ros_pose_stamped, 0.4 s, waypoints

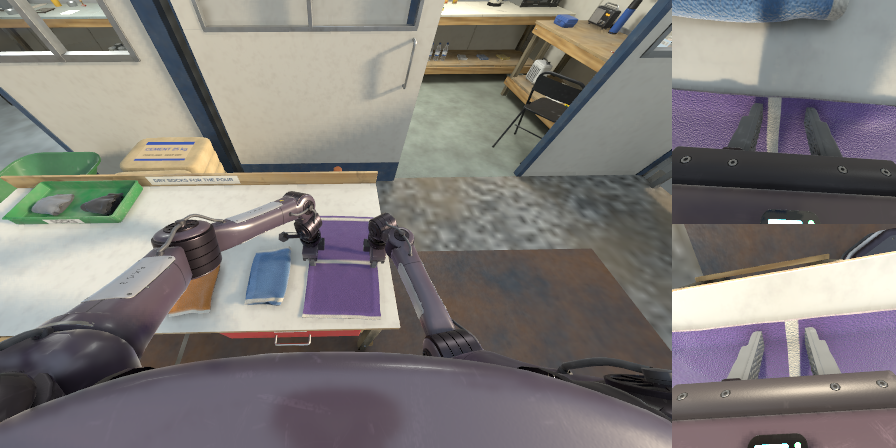R 507 -138 842, -1 0 -100, -100 5 1, 44. L 516 84 840, -1 1 -100, 100 -4 -1, 44. Base. Head 0 54. Camera 130 0 1595, 58 0 -82, 0 -100 0
right_pose: {position: {x: 0.5070, y: -0.1383, z: 0.8422}, orientation: {x: 0.688, y: -0.725, z: -0.001, w: 0.003}}
right_gripper: {position: 0.0437}
left_pose: {position: {x: 0.5158, y: 0.0838, z: 0.8405}, orientation: {x: -0.721, y: -0.693, z: 0.001, w: 0.005}}
left_gripper: {position: 0.0445}
base: {forward: 0.0000, left: 0.0000, turn_left: 0.000}
head: {pan: -0.001, tilt: 0.949}

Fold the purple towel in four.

right_pose: {position: {x: 0.5056, y: -0.1373, z: 0.8425}, orientation: {x: 0.688, y: -0.725, z: -0.001, w: 0.003}}
left_pose: {position: {x: 0.5145, y: 0.0847, z: 0.8414}, orientation: {x: -0.721, y: -0.693, z: 0.001, w: 0.005}}
base: {forward: 0.0001, left: 0.0000, turn_left: 0.000}
